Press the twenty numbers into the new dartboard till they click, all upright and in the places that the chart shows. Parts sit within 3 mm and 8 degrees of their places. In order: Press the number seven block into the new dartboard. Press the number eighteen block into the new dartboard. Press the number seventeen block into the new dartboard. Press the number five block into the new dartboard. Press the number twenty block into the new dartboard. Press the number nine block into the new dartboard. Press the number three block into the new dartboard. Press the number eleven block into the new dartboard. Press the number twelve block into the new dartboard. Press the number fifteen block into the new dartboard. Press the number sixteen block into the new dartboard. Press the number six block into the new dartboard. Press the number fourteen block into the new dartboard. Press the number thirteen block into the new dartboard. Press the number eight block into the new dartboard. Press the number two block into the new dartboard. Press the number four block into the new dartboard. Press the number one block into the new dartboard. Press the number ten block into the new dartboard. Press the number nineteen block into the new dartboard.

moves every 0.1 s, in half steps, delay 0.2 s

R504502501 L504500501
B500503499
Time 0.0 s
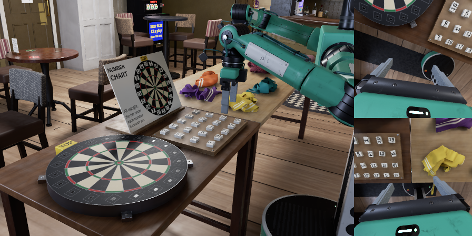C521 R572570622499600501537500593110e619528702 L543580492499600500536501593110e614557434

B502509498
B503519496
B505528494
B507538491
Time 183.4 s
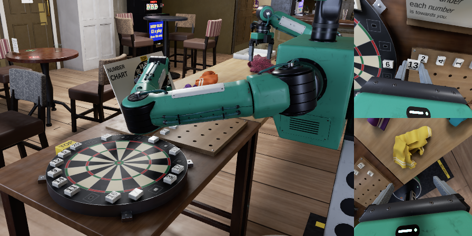C521 R604572646500600500586501550110e694552642 L480616543501600500554499584033e482572448

L450518452
L464524466500496500500
L482526482e502508498
L496524492e500504510
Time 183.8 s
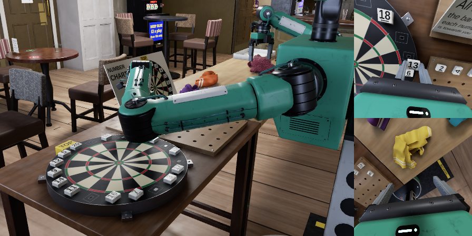C521 R604572646500600500586500550110e694552642 L468619532500600500551500586033e482573439

L502514498e500506514
hold
hold
hold
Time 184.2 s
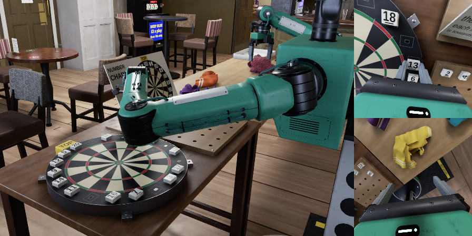C521 R604572646500600500586500550110e694552642 L466623530500600500550500587033e482574438

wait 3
L502502498
L502506498
L502510498
L500512498
L500514498
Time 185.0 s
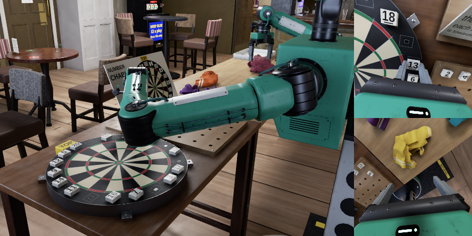C521 R604572646500600500586500550110e694552642 L466623530500600500550500587033e482574438

L502514498
L502516498
L500516498
L500512498
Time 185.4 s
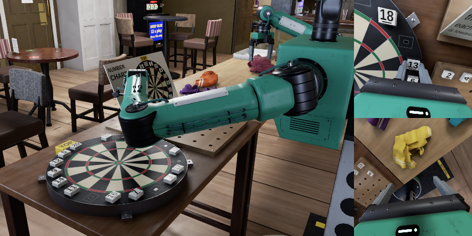C521 R604572646500600500586500550110e694552642 L466626530500600500550500587033e483575438

L500516498
L500520498
L500524498
L500530498
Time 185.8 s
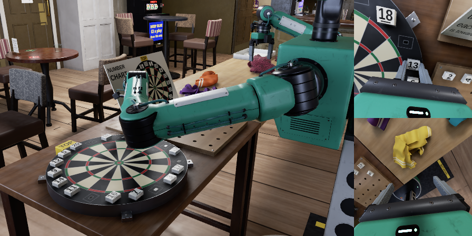C521 R605572646499600500586501550110e694552642 L466626530500600500550500587033e483576438

L500502498
hold
hold
hold
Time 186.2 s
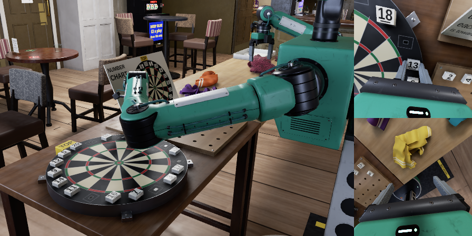C521 R604572646500600500586500550110e693552642 L466627531500600500550500587033e483576438

hold
hold
L500498498
L500496498
hold
